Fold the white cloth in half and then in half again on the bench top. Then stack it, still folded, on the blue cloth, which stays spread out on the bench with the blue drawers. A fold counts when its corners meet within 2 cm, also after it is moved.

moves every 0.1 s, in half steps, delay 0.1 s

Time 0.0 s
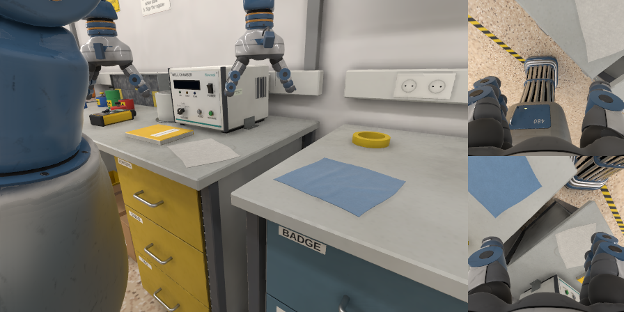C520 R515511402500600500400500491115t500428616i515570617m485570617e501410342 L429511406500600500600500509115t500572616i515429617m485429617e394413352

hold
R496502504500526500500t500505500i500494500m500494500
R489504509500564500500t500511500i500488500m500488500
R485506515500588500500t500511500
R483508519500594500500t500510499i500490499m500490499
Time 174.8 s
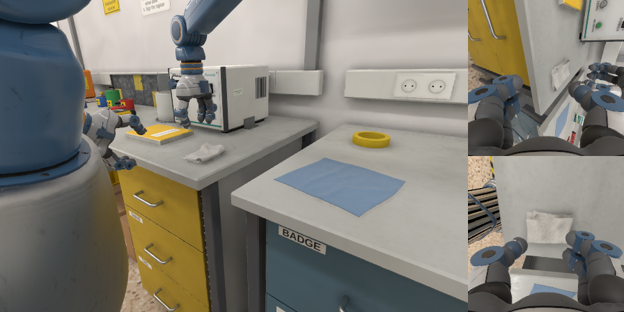C520 R473534426495600499567504574048t500464616i515535618m485535618e517452364 L435544401552558563537418544059t500542616i515461617m485460618e332491369

R522516463494570528500t500513500i500488500m500487500 Lt500488500i500512500m500512500
R524520459494568528500t500513500i500487500m500487500 Lt500488500i500512500m500512500
R526526457497568526500i500491500 L502500502498500500500t500498499i500502499m500502499
R525532455497568526500t500504498i500496498m500496498 L513498515490500507500t500496499i500504499m500505499
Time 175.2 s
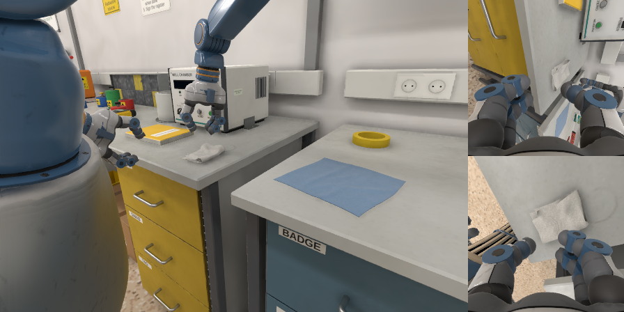C520 R478538418475597504593522530022t500478617i515522618m485522618e527453353 L435544401552558563537418544034t500529616i515473618m485473618e332491369

R522536459495568526500t500503499i500497499m500496499 L526496530483500515500t500496500i500504500m500504500
R520538471495568526500i500498499m500498499 L542496542479500519500t500498500i500502500m500502500
R513538479495568526500t500504499i500496499m500496499 L549496553477500521500t500497499i500503499m500503499
R507536486495568526500t500506497i500494498m500495498 L555492559477500519500t500498500i500502500m500502500
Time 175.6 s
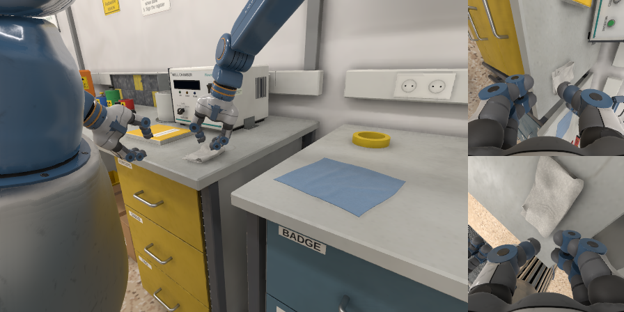C520 R483546410462591517589541480014t500482615i515518617m485518617e533455342 L442543408545571554546429554028t500526616i515475617m485475617e347477377

R502532492497562522500t500502500i500497500m500497500 L560492564477498519500t500498500i500501500m500502500e601454526
R500524496497538514500i500500501m500499500 L562498564477498519500t500500501e607470518
R498516500i500501501m500500501 L563506560477500519500t500499500e606488510
R498512500 L557512549477500519500t500497499i500503499m500503499e604510504
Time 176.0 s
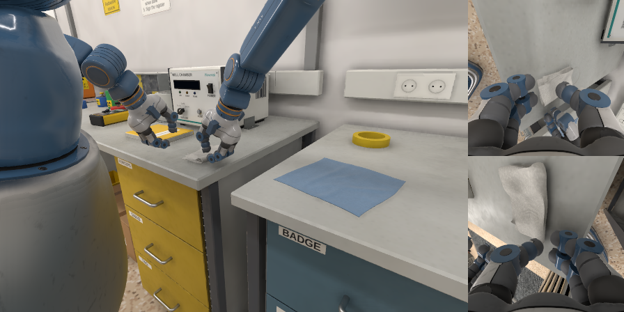C520 R483553409459586529570550450008t500484615i515515617m485515617e534456341 L455543422534585541554447565026t500525616i515476617m485477617e369471382

Rt500503499i500497499m500497499 L552512539479500519500t500499500i500500501m500501500e602522498
Rt500500501i500499500m501500500 L541518524483500513500t500498499i500502499m500502499
R500500498t500503499i500498499m500498499 L529522514489500509500t500501501i500500501m500499501
Rt500499501i500500501m500501501 L514512509m500499500
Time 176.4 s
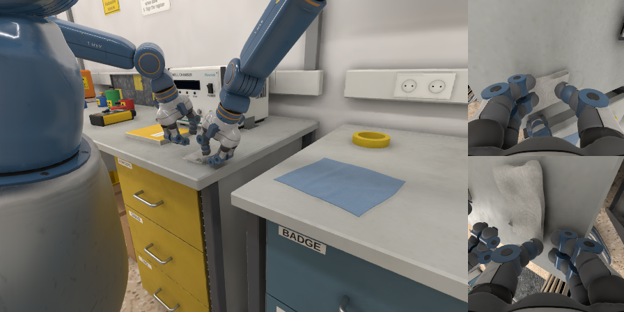C520 R483553409459586529570550450007t500485615i515514617m485514617e534456342 L466546430524593527560464572023t500523615i515477617m485479617e388476380

hold
L498500500500498500500m500499500
hold
hold
